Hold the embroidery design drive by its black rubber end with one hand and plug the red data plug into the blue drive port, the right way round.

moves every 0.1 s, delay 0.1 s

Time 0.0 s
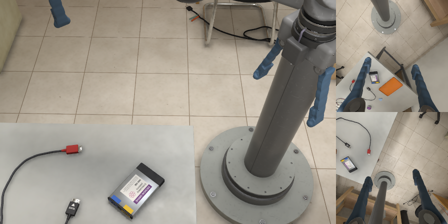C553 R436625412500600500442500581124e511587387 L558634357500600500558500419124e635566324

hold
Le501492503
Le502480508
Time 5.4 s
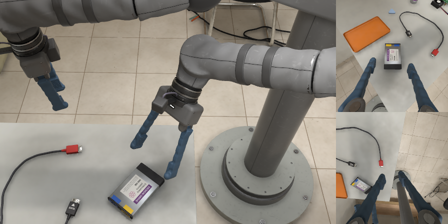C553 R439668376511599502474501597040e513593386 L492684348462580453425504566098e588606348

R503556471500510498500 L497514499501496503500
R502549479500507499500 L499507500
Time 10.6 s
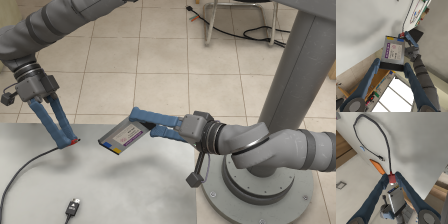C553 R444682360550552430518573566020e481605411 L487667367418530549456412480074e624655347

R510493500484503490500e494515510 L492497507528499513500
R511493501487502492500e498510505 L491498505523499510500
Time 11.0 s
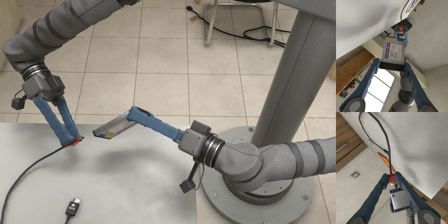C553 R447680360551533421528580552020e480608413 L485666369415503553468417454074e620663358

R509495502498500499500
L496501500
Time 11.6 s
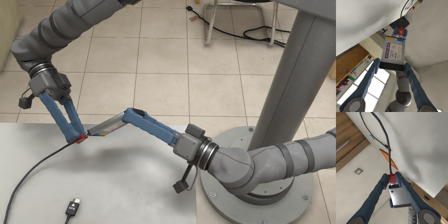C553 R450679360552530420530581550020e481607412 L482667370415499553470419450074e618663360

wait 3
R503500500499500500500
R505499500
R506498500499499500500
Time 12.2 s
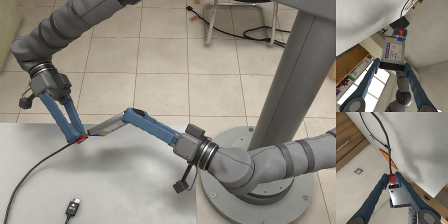C553 R450679360552530420530582550020e481606411 L482667370415499553470419450074e618663360

R505498500
R504498501
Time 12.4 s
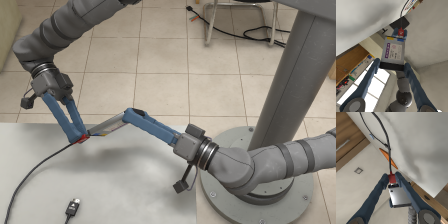C553 R451679360552530420530582550020e481606411 L482667370415499553470419450074e618663360

R504498501
R504497501
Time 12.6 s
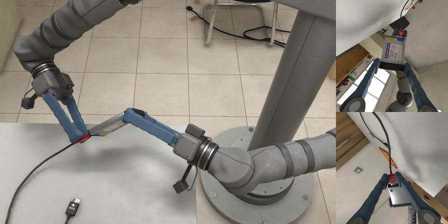C553 R452678361552530420529582549020e482605411 L482667370415499553470419450074e618663360

R504498501
R504498501
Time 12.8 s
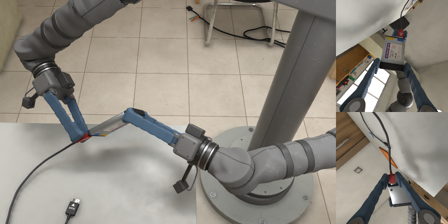C553 R452678361552530420529582549020e482604410 L483667370415499553470419450074e618663360

hold
R503499501
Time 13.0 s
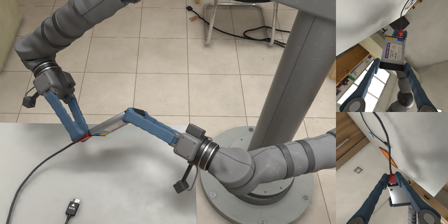C553 R453678361552530420529582549020e482604410 L483667370415499553470419450074e618663360

hold
hold
hold
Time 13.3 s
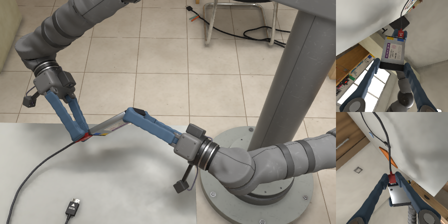C553 R453678361552530420529582549020e482604410 L483667370415499553470419450074e618663360

R504499500
R506498501
R508497501
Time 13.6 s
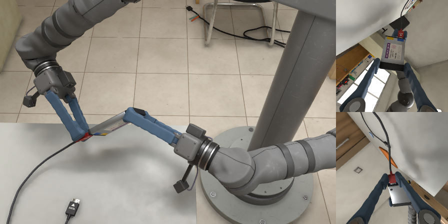C553 R453677361552530420530582549020e482603409 L483667370415498553470419450074e618663360

R509496502
R510496501
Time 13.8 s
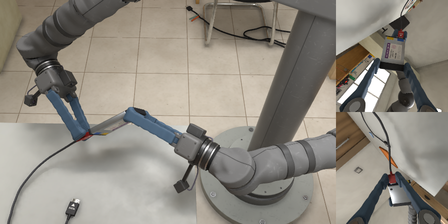C553 R454677361551530419530582549020e483602409 L483667370415498553470419450074e618664360

R510496501
R508497501
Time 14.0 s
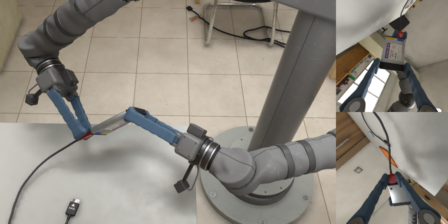C553 R454676361551530419530582549020e483601408 L483666370415498553471419450074e618664360

hold
R504500500
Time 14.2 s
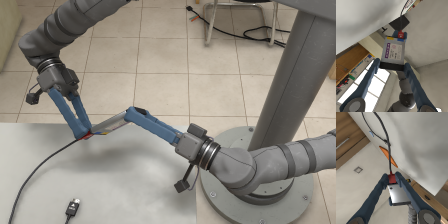C553 R455676362551530419530582549020e484601408 L484666370415498553471419450074e618664360

R502502499
R499503499
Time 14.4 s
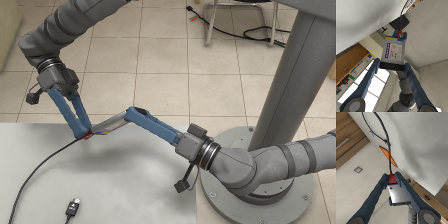C553 R455676361551530420529582549020e483601408 L483666370415498553471419450074e618664360

R497503499
R497503499
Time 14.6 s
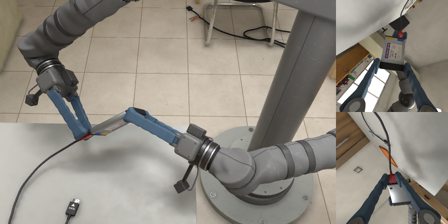C553 R454677361552530420530582549020e483602409 L483667370415498553470419450074e618663360

R497502499
hold
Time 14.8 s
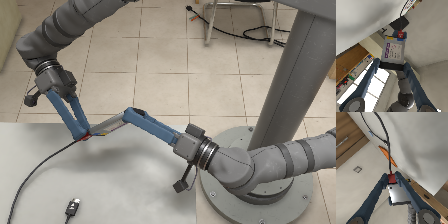C553 R454677361553529420530582550020e482603409 L482667370415499553470419450074e618663360

R498501500
hold
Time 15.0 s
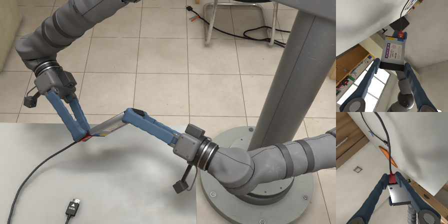C553 R454677361553529420529582550020e482604410 L482667370415499552470419450074e617663360

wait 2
R500500500
R501499501500501500530
hold
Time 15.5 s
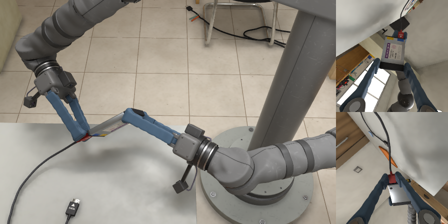C553 R454677361553529420529582550020e482603409 L482667370415499552470419450074e617663360

hold
hold
